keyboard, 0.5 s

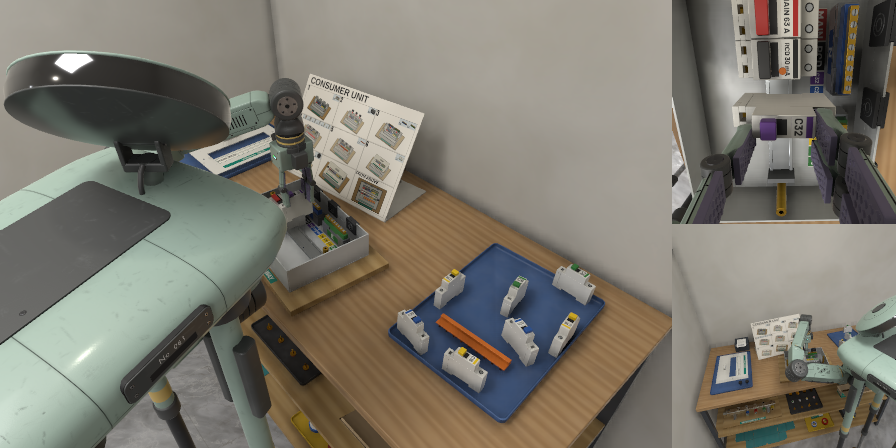R -119 672 943, 0 100 0, 85 0 52, 44. Base. Camera 829, -2 63 78, 100 4 0

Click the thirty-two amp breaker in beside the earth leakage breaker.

> a5 f20 w1 x9
